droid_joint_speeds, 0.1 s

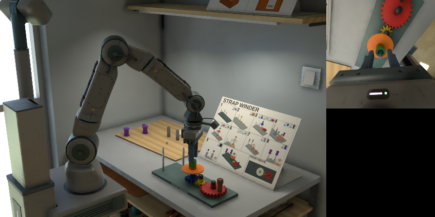R joints 35 15 5 117 -2 48 30, 424 -213 125, 0 0 -100, -85 -52 0, 37. Torso joints 486. Base. Camera -577 -1307 793, 59 75 -30, 79 -62 -1

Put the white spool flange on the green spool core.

[-0.10, -0.20, 0.03, -0.23, 0.02, 0.43, 0.11, 0.66, 0.000, 0.000, 0.000, 0.00]
